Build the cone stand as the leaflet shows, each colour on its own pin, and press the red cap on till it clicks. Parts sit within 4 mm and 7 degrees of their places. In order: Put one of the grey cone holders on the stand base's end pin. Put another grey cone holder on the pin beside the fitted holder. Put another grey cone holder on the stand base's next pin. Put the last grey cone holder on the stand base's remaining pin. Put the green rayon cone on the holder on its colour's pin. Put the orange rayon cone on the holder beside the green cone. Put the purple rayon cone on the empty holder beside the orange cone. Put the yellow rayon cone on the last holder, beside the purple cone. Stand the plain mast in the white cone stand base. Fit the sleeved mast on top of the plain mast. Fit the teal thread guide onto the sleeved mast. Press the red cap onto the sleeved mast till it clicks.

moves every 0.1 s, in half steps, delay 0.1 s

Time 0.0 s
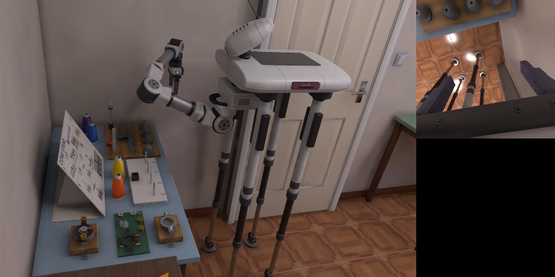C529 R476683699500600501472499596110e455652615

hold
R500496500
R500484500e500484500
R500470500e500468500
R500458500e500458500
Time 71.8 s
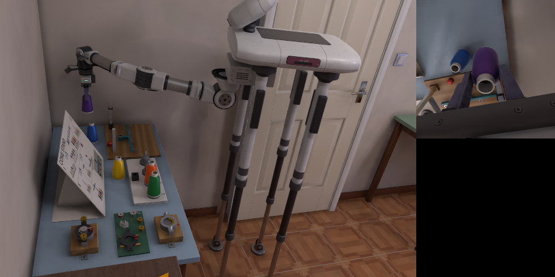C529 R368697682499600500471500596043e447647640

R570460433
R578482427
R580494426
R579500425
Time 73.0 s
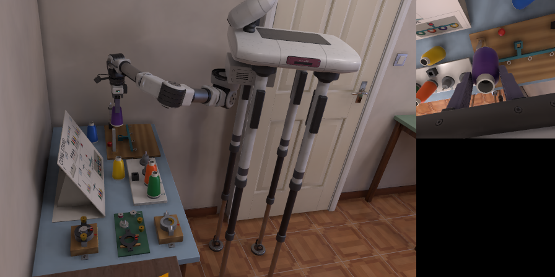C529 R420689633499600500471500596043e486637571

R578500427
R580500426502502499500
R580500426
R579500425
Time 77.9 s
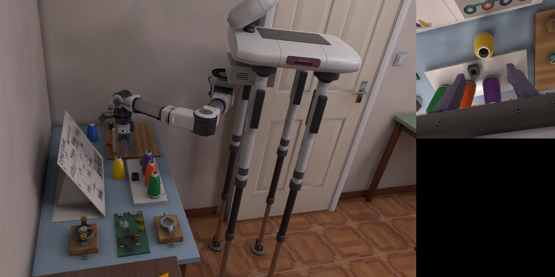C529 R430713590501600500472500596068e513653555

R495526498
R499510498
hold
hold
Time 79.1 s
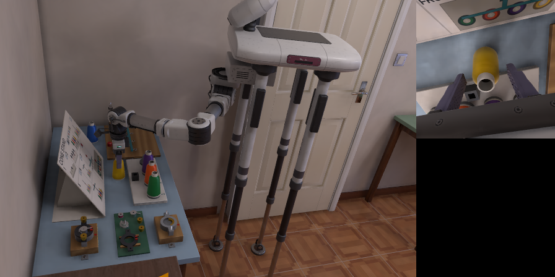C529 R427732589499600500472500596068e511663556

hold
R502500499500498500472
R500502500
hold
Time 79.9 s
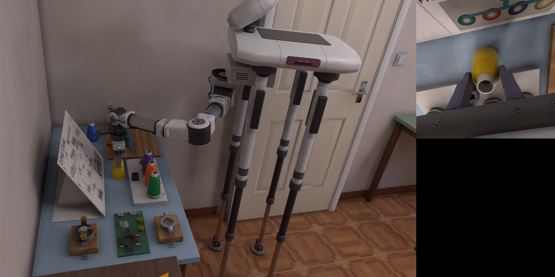C529 R427732589499600500471500596043e511664556

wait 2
R501478502
R504452505
R517430516
R531420532
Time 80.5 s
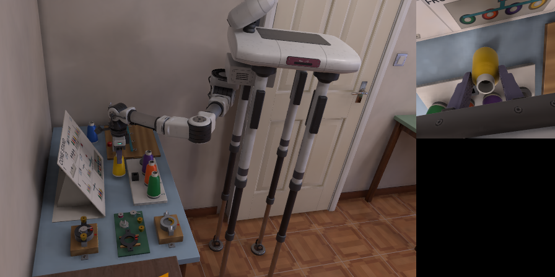C529 R428725590499600500471500596043e511661556

R547428548
R560442560
R565452567
R566456568
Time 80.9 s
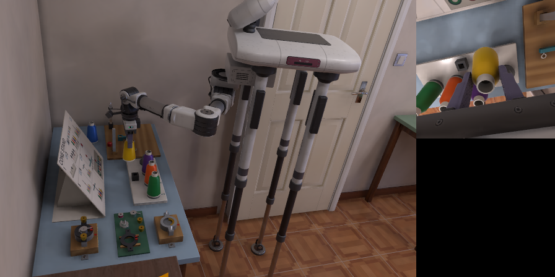C529 R438711601499600500471500596043e516653555

R565462567
R561474564502502499500
R540502543
R518526518
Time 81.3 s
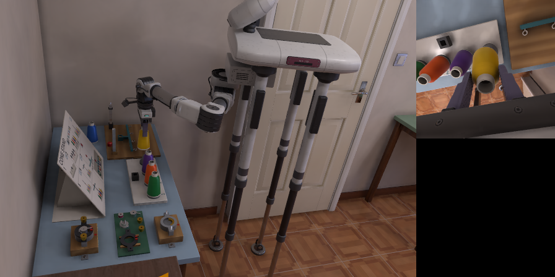C529 R452704615499600500472500596043e520648554

R503524505
hold
R500500500
hold
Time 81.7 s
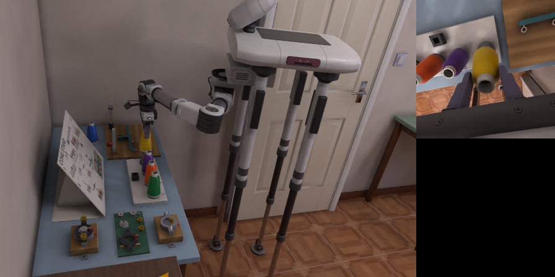C529 R453708616499600501472499596043e520650554

R500502500
R502508504498500501500
R503514505
R502520504
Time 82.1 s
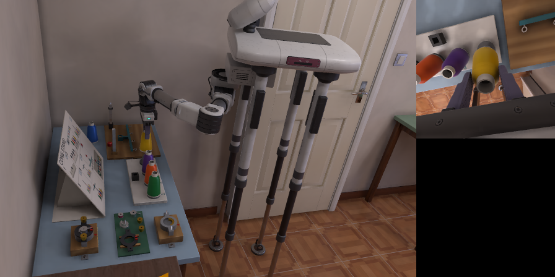C529 R453709617499600500472500596043e519650554

R501524502
R500528500
R500528500
R500528500
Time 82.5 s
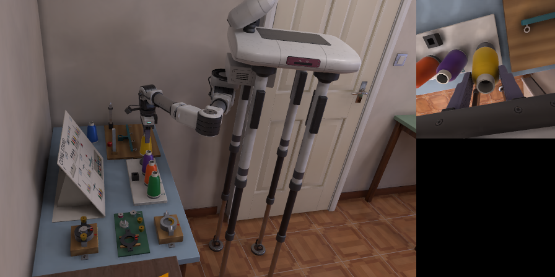C529 R453715617499600500472500596043e519652554

R500530500e499524498
R500534500
R500534500
R500532500
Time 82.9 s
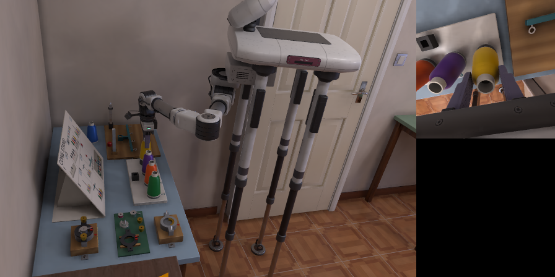C529 R453722617499600500472500596043e519657554

R500524500
R500514500
hold
hold
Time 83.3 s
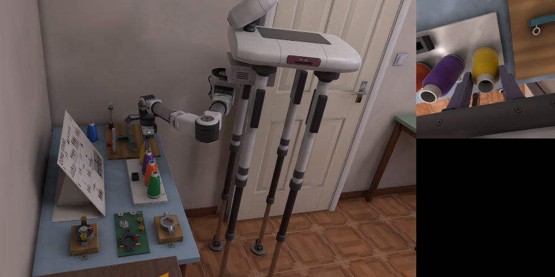C529 R453726617499600500472500596043e519659554

R500500500
hold
hold
hold
R500500500500500500525
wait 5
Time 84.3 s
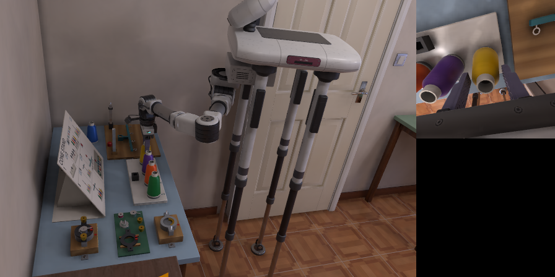C529 R453726617499600500472500596060e519659554

hold
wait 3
R498482501
R495462503
R481440507
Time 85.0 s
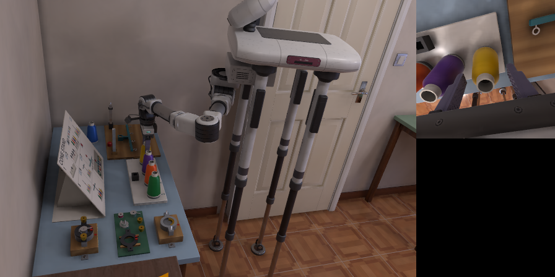C529 R453724617499600500472500596068e519658554

R464428513499500498470
R443434520
R429450527
R418464532
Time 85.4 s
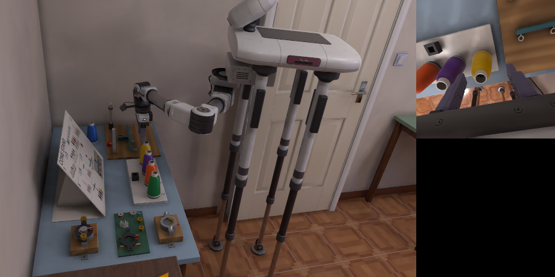C529 R446710619499600500472500596060e510651556

R414474532
R412476533
R414478532
R417486531
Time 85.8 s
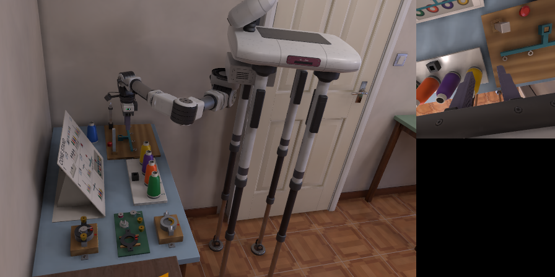C529 R427704627500600500472500596038e493647564

R427500528500500500500
R453518518
R481530507
R497522499
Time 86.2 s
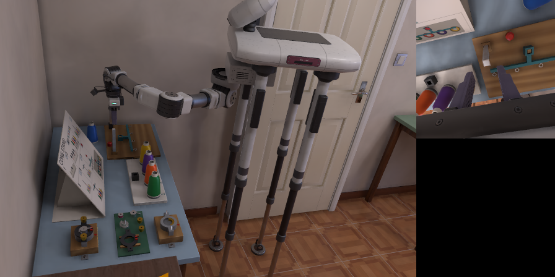C529 R412703632500600500472500596038e480647573

hold
hold
hold
R500516500
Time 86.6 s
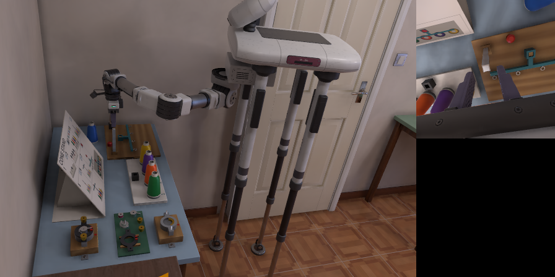C529 R412706632500600500472500596038e480649573

R500534500
R501548502502500499500
R501554502
R503548501
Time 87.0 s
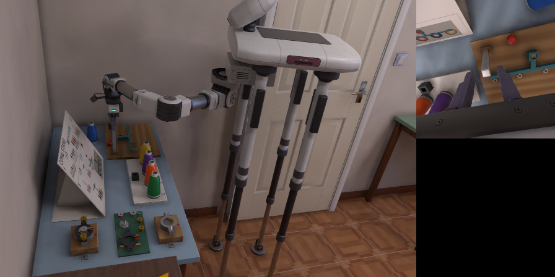C529 R412712632500600500472500596038e480652572

R503534501
R500516500
hold
R500500500
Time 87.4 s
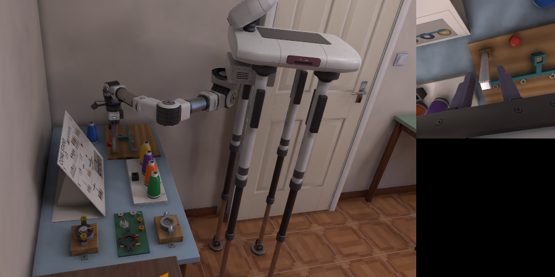C529 R412720633500600500472500596038e480656572

R500500500500500500462
hold
hold
hold
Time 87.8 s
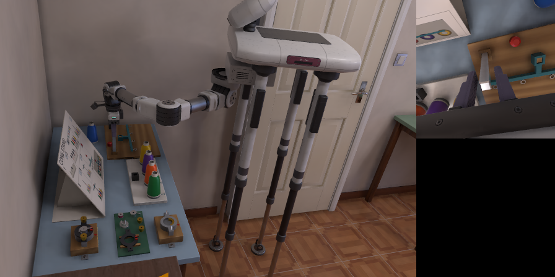C529 R412720633500600500472500596022e480656572

hold
hold
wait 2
R500480500
R500460500
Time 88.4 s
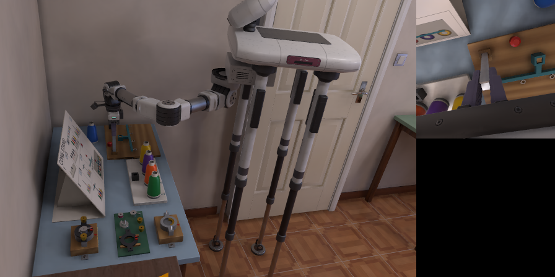C529 R412720633500600501472500596013e480656572

R500448500
R503444496e505480497
R510434484
R522432467
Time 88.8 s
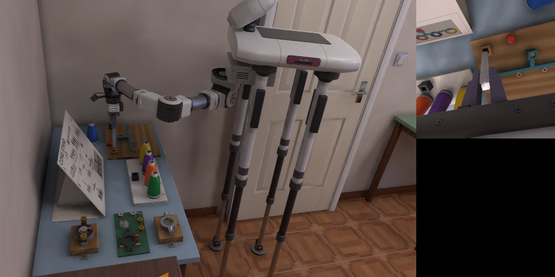C529 R413706631500600500472500596013e481650571

R539452446
R553478426
R559496414
R559504414
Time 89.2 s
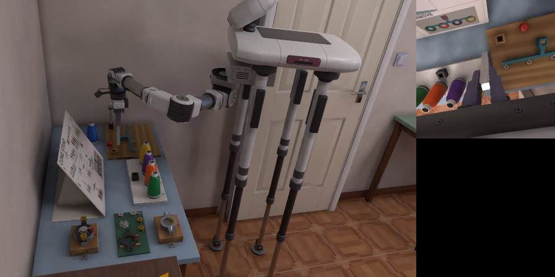C529 R422700619500600500472500596013e491647565

R560506416
R559506414500500500500
R559506414
R559506414
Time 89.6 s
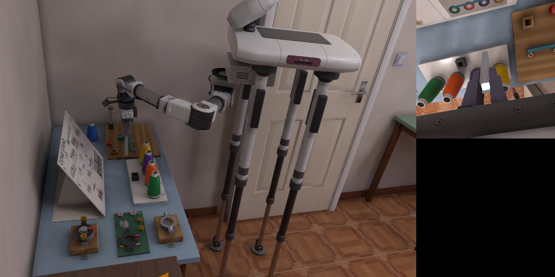C529 R434701600500600501472499596013e511648556

R557514420
R552522429
R533532453500500500500
R513536481
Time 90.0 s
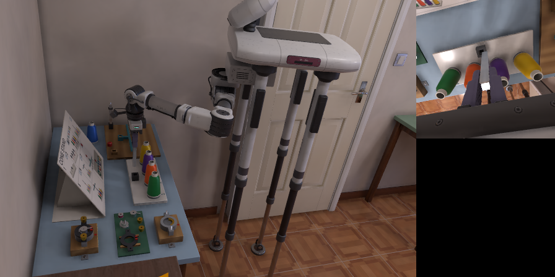C529 R446704584500600501472499596013e530651552

R501524497
R498508501
hold
hold
R500510500
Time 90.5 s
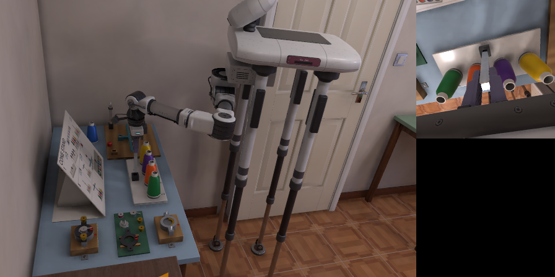C529 R447709583500600501472499596013e532654552

R500522500
R500526500
R500524500
R500524500
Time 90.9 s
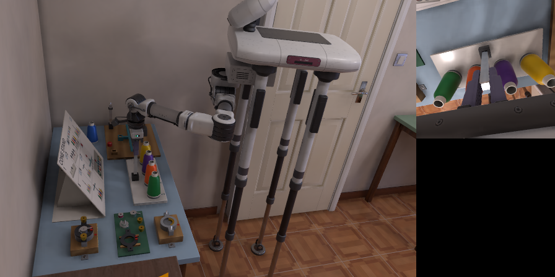C529 R447712583500600501472499596013e532655552

R500524500
R500522500
R500520500
R500512500
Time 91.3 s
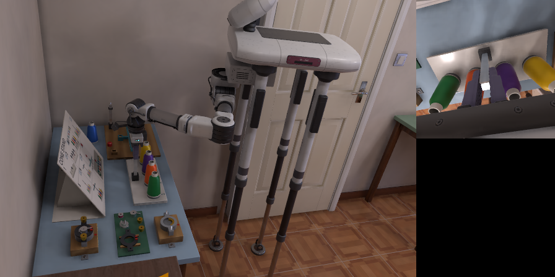C529 R447718583500600501472499596013e532658552

hold
hold
R500500500500500500525
hold
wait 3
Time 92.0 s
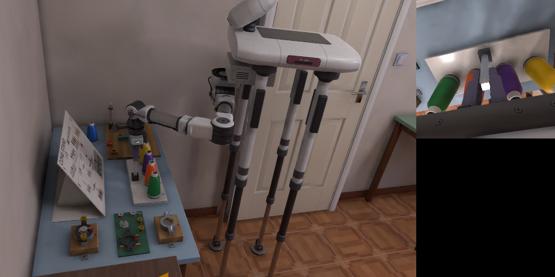C529 R447719583500600501472499596013e532659552

hold
hold
hold
hold
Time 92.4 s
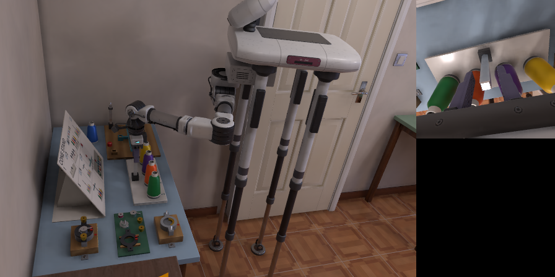C529 R447719583500600501472499596038e532659552

hold
hold
hold
R500476500500500500506
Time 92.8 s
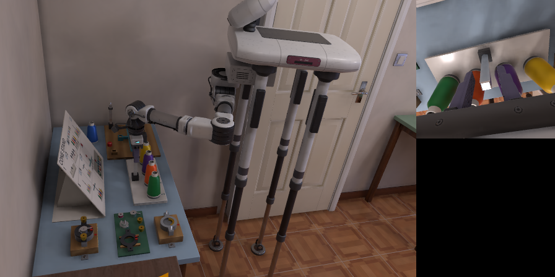C529 R447719583500600501472499596038e532659552

R500448500
R498422505
R493406514
R484404532
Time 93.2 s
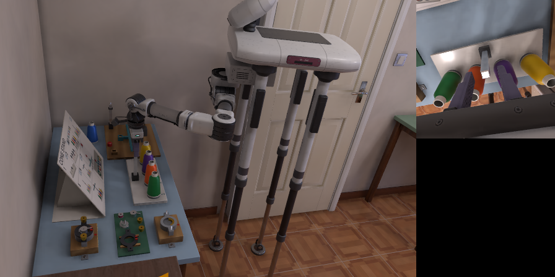C529 R447709583500600501472499596044e532653552

R474416552
R465440574
R458464589
R453484596
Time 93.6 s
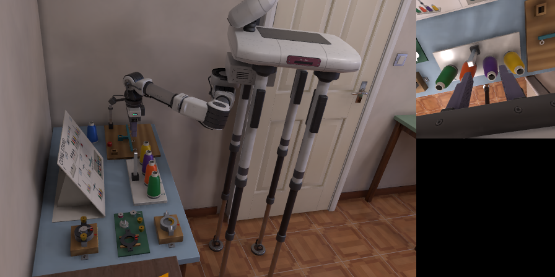C529 R440690596500600500472499596044e518642555

R452494598500500500500
R452500598
R453500598
R454500599
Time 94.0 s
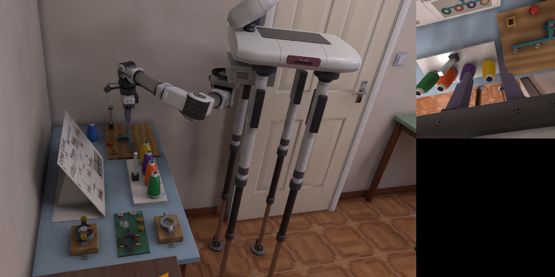C529 R431689615500600500472500596044e503640561

R453500600
R453500600
R453502598
R453502598498500501500
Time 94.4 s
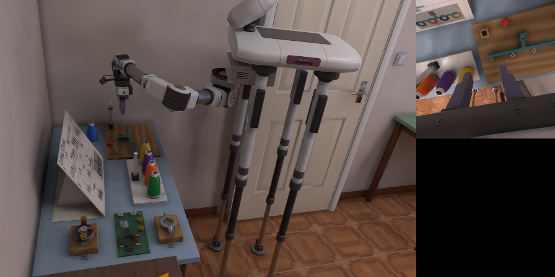C529 R421689637500600500472500596044e484638572

R453500598
R452500598
R452500598
R453500598
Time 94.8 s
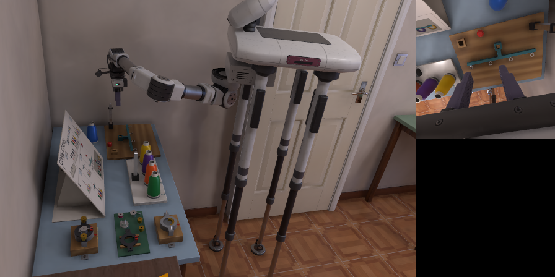C529 R411689658500600500472501596044e468637588

R454500599
R453500600
R453506596
R458528584
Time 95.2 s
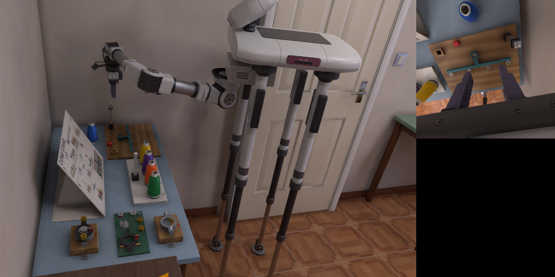C529 R401689680500600500472501596044e456637608

R468552568
R481558540
R492550515
R498528501
